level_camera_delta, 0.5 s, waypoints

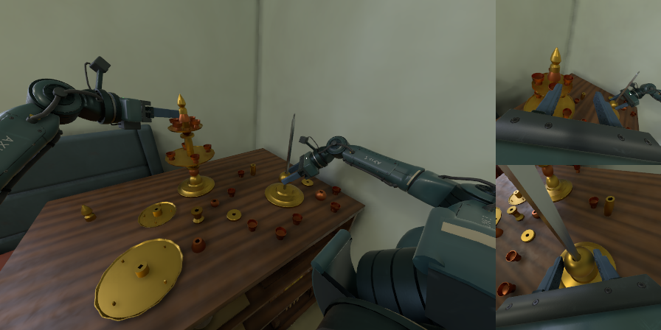R 151 350 546, -69 68 23, 31 0 95, 56. L -229 93 478, 52 24 82, 85 -2 -53, 60. Base. Head -39 29. Camera 441, 0 48 88, 100 0 0

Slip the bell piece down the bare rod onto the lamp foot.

R501546499500500500490 L500500500 B500500500 E499500
